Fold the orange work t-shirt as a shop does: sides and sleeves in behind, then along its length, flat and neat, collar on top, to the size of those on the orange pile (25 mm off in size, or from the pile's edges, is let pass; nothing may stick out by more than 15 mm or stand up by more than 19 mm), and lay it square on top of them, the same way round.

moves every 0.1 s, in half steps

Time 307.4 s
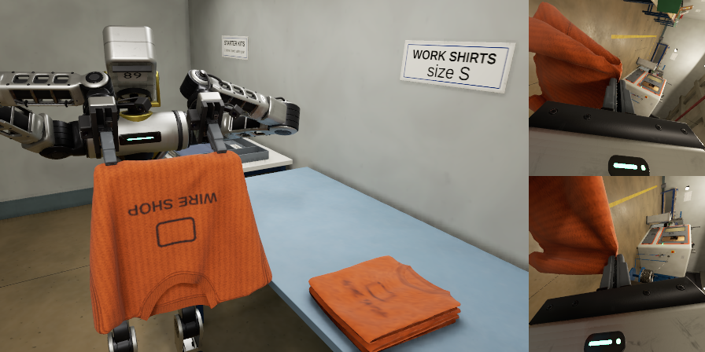C520 R430563416536553423523415452002e338536452 L478563438535553423522415452003e514560519

B526500499
B534500499
B541500499
B548500499
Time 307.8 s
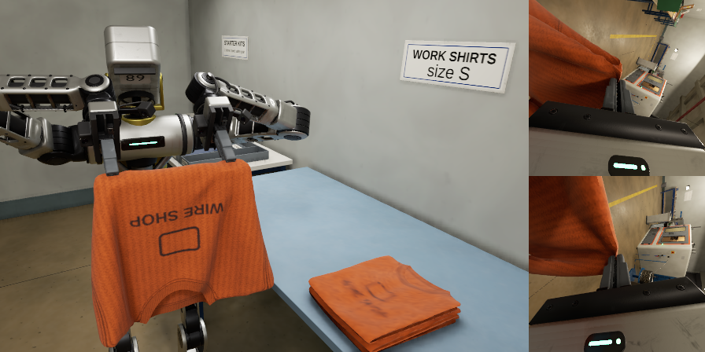C520 R436563401535553423523415452002e343536439 L485563424535553423522415452003e520560506

B554500499
B558500499
B562500498
B566500498
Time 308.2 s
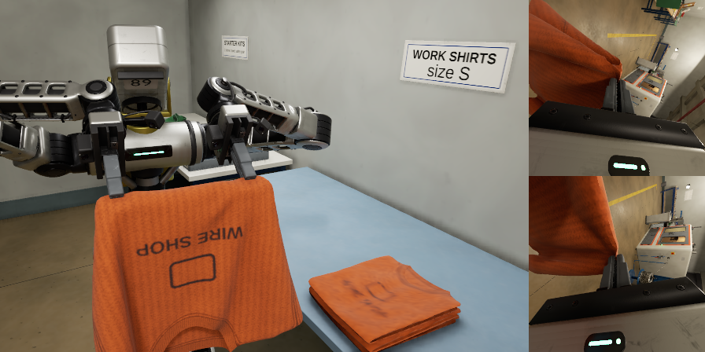C520 R446563377535553423522415452002e354536417 L495563399534553423522415452003e530560483

B568500499
B570500499
B570500499
B569500498
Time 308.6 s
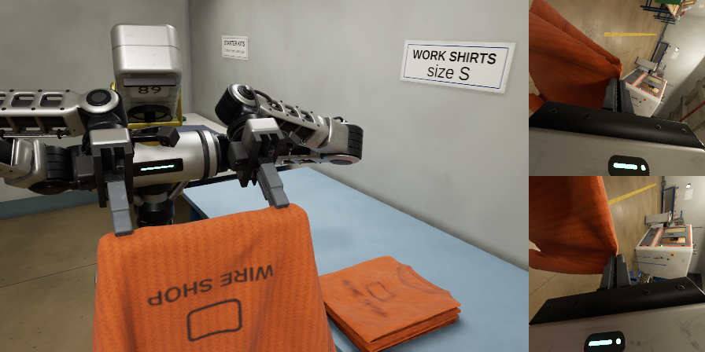C520 R459563349535553423522415452002e366536389 L507563371534553423522415451003e543560455

B568500498
B566500499
B562500499
B557500499
